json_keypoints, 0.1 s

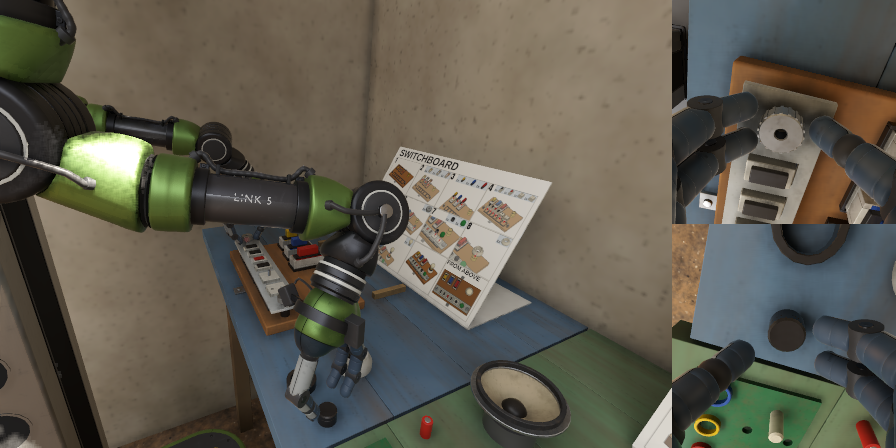R 244 -316 865, 0 0 -100, 94 34 0, 34, tips 0 -26 146, 12 25 146, -12 25 146. L 303 180 883, -6 -1 -100, 100 5 -6, 29, tips 0 24 145, 12 -23 146, -12 -23 146. Base. Camera 73 -599 1226, 49 79 -36, 85 -52 3
{"right": {"points": [244.1, -315.9, 985.1, 218.6, -325.4, 865.1, 269.5, -307.1, 865.0], "thumb": [0.0, -26.0, 145.5], "index": [11.5, 25.0, 146.3], "middle": [-11.5, 25.2, 146.4]}, "left": {"points": [310.4, 181.3, 1003.2, 328.1, 181.4, 882.0, 278.8, 179.0, 884.8], "thumb": [0.0, 23.6, 145.3], "index": [11.5, -23.3, 146.2], "middle": [-11.5, -22.6, 146.4]}, "base": [0.0, 0.0, 0.000]}

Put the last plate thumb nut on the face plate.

{"right": {"points": [244.4, -315.7, 985.0, 218.9, -325.2, 865.1, 269.7, -307.0, 865.0], "thumb": [0.0, -25.3, 145.6], "index": [11.5, 24.8, 146.3], "middle": [-11.5, 25.3, 146.3]}, "left": {"points": [304.1, 181.2, 1004.1, 327.7, 189.4, 884.1, 280.2, 172.7, 884.2], "thumb": [0.0, 24.8, 145.5], "index": [11.5, -23.1, 146.1], "middle": [-11.5, -22.8, 146.4]}, "base": [0.1, 0.1, 0.000]}
